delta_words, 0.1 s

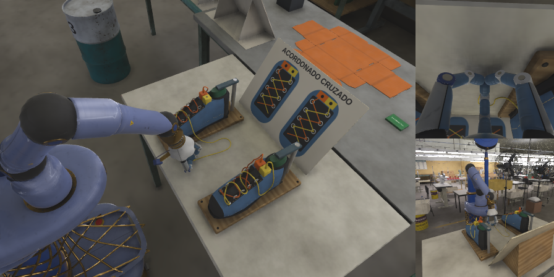R -61 844 548, 24 96 14, -5 -13 99, 0, tips 0 -9 132, 8 5 132, -5 3 131. Base. Camera 856, 0 79 61, 100 0 0

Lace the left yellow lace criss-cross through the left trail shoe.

R right 0 open 1t500499500i501500500m499500500 B500500500
